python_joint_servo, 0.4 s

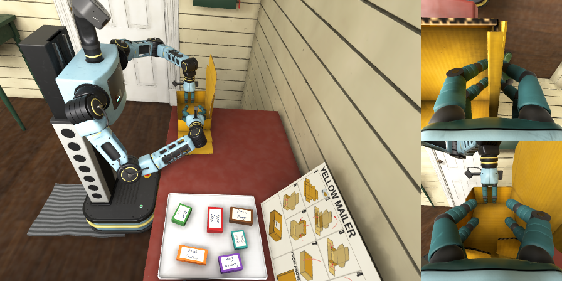R joints 21 15 -24 95 101 -72 21, 444 42 880, -9 99 -10, 100 9 0, 47, tips 18 -32 131, 19 31 131, -19 33 131, -19 -32 131. L joints 61 61 -66 117 76 -95 -33, 418 244 798, 0 1 -100, -9 100 1, 4, tips 19 11 130, 19 -9 129, -19 -9 129, -19 11 129. Torso joints 581. Base. Camera 438 -902 1594, 8 71 -69, 100 -4 8
right.servo_j([0.372, 0.264, -0.417, 1.665, 1.756, -1.265, 0.373])
right.gripper.move(0.047)
right.move_thumb(0.018, -0.032, 0.131)
right.move_index(0.019, 0.031, 0.131)
right.move_middle(-0.019, 0.033, 0.131)
right.move_ring(-0.019, -0.032, 0.131)
left.servo_j([1.056, 1.072, -1.151, 2.047, 1.330, -1.653, -0.568])
left.gripper.move(0.004)
left.move_thumb(0.019, 0.011, 0.130)
left.move_index(0.019, -0.009, 0.129)
left.move_middle(-0.019, -0.009, 0.129)
left.move_ring(-0.019, 0.011, 0.129)
torso.move(0.581)
base.move(0.000, 0.000, 0.000)

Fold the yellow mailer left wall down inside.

right.servo_j([0.446, 0.436, -0.368, 1.879, 1.671, -1.364, 0.213])
right.gripper.move(0.057)
right.move_thumb(0.018, -0.037, 0.131)
right.move_index(0.019, 0.036, 0.131)
right.move_middle(-0.019, 0.038, 0.131)
right.move_ring(-0.019, -0.037, 0.131)
left.servo_j([1.054, 1.069, -1.155, 2.047, 1.324, -1.652, -0.565])
left.gripper.move(0.000)
left.move_thumb(0.019, -0.007, 0.120)
left.move_index(0.019, 0.017, 0.114)
left.move_middle(-0.019, 0.017, 0.114)
left.move_ring(-0.019, -0.017, 0.113)
